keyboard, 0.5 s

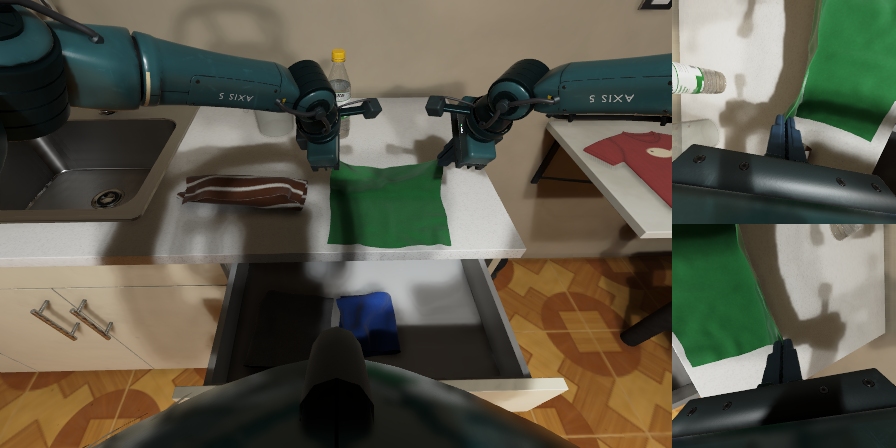R 215 381 517, -15 88 46, 1 -46 89, 2. L -5 385 516, 16 88 45, -1 45 -89, 2. Base. Head 0 48. Camera 1403, 0 74 67, 100 0 0

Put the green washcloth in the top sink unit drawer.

R> d3 f18 s42 i8 L> d2 f18 s41 i8
